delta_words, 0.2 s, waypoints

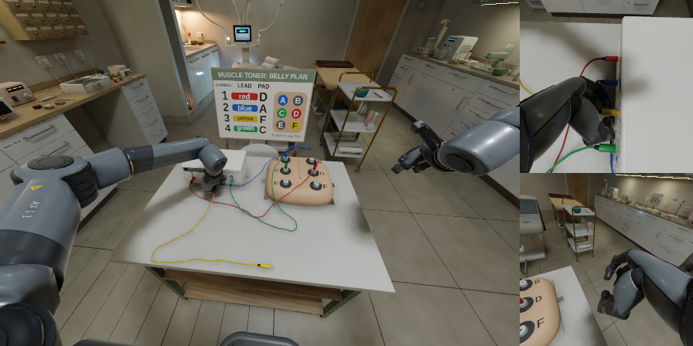R 415 333 402, -23 89 41, 83 -4 56, 9, tips 17 28 108, 26 64 108, 6 43 75, -13 40 66. L -184 554 548, 32 78 53, 81 -52 27, 10, tips 17 -29 108, 26 -66 109, 6 -44 75, -13 -41 69. Base. Head 6 42. Camera 590, 0 67 74, 100 0 0

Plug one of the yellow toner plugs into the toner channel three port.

R right 0t500500500i500499500m500500500r500500499 L left 4 up 8 near 4 cw 2 open 1t501501500i500501500m500500500r500500499
